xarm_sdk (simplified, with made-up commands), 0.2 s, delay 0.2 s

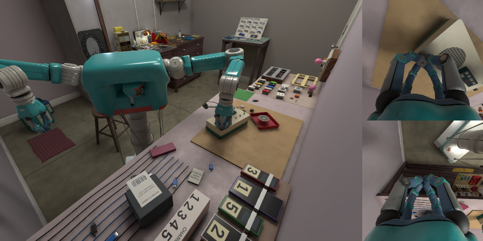R 369 -318 177, 0 1 -100, 3 100 1, 5, tips 0 -9 124, 9 0 124, 0 9 123, -9 0 123. L 395 436 84, 0 -1 -100, -89 -45 0, 16, tips 0 15 123, 16 0 122, 0 -15 123, -14 0 122. Base. Camera 984 138 598, -79 13 -60, 18 98 -2
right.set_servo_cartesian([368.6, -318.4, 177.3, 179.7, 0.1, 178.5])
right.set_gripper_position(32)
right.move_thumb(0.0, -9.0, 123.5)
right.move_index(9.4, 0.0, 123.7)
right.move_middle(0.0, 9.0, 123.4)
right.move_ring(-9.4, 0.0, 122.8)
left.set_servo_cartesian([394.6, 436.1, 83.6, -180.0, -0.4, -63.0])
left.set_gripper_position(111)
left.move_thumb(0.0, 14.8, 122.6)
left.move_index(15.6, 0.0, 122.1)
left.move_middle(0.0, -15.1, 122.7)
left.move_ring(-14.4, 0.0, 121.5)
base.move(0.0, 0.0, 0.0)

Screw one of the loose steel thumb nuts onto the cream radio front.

right.set_servo_cartesian([368.8, -318.1, 177.2, 179.7, 0.0, 178.5])
right.set_gripper_position(27)
right.move_thumb(0.0, -8.8, 123.4)
right.move_index(9.8, 0.0, 123.4)
right.move_middle(0.0, 9.2, 122.7)
right.move_ring(-9.1, 0.0, 122.6)
left.set_servo_cartesian([393.9, 436.2, 78.9, -179.9, -0.5, -76.2])
left.set_gripper_position(10)
left.move_thumb(0.0, -11.2, 104.6)
left.move_index(-17.3, 0.0, 96.6)
left.move_middle(0.0, 21.0, 94.2)
left.move_ring(16.0, 0.0, 98.1)
base.move(-0.2, 0.0, 0.0)
